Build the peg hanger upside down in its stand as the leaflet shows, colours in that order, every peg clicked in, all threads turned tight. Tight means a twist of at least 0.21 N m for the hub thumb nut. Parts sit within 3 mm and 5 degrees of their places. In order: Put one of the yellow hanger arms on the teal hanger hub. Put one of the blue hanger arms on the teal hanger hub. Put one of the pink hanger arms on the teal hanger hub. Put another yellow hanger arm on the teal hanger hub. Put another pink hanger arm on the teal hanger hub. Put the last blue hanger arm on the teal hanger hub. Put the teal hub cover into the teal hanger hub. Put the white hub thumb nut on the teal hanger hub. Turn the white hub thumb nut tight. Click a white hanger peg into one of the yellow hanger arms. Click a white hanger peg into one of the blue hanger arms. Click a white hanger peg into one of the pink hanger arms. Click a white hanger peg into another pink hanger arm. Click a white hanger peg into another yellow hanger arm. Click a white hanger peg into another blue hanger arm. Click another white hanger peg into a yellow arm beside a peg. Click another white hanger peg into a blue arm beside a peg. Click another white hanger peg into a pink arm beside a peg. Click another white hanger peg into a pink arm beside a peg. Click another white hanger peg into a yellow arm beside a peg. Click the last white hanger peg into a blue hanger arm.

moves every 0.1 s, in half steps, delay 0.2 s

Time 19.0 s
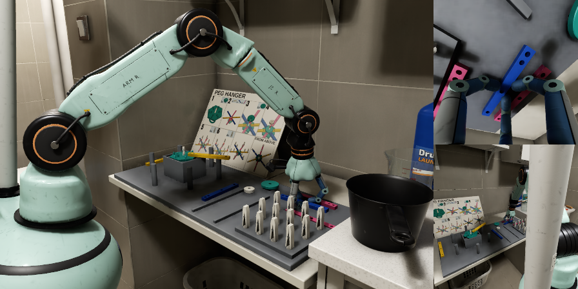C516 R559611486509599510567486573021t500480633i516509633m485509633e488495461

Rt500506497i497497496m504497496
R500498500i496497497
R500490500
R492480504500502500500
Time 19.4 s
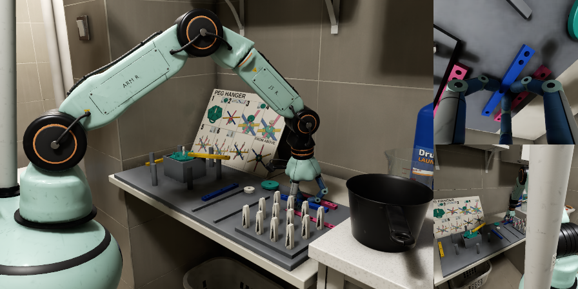C516 R559611485509599510567486573018t500481633i513509631m487509631e488495461

R479468510500504500500
R456444520500510500500
R427412535500516500500
R399398548500522500500
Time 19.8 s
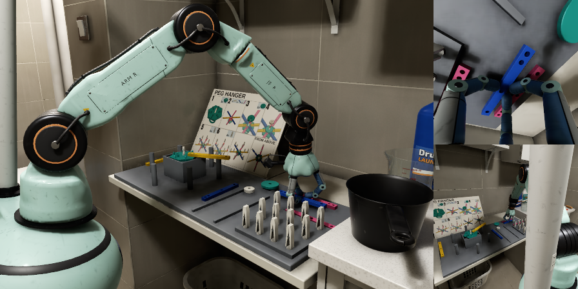C516 R556606487510599510569486571016t500481633i512509631m488509631e483488462

R381408557500526500500
R373434562500528500500
R371468561499528502500
R371488561499528502500
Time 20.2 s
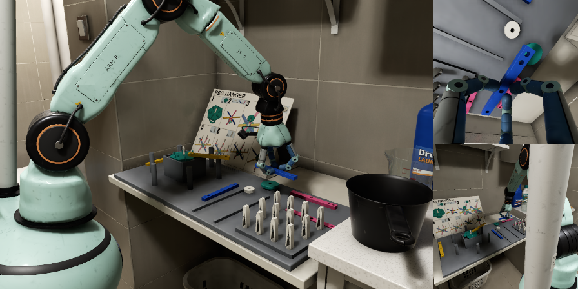C516 R534586498513599508580484558016t500481633i512509631m488509631e461470463

R370496563501528503500
R371500561501528503500
R371500561499528502500
R378500560500528500500
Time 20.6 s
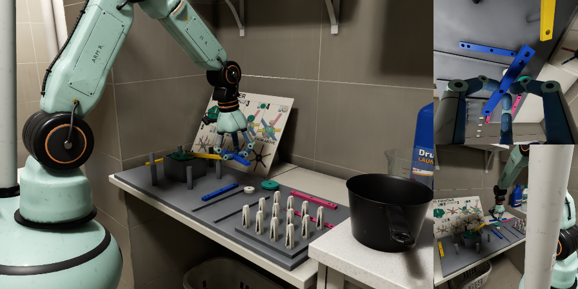C516 R506583511515599506590484540016t500481633i512509631m489509631e447464464

R389502553502524501500
R415510541501518503500
R443524528499512502500
R469530516499508502500
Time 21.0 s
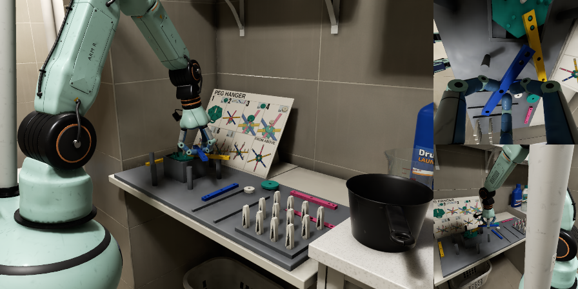C516 R481583523516599503596483522016t500481633i512509631m489509631e439462467

R487524506
R497514501
hold
hold
